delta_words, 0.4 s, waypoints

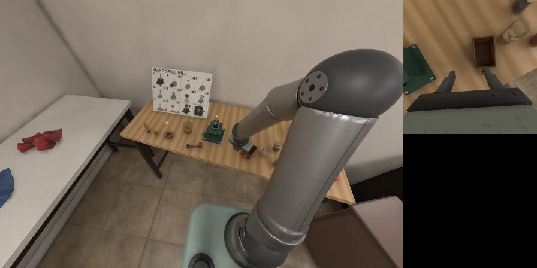R 214 630 406, 23 94 25, 74 0 -68, 69. Base. Head 9 51. Camera 695, 0 78 62, 100 0 0

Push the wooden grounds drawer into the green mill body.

R right 42 up 2 near 12 tipaway 0
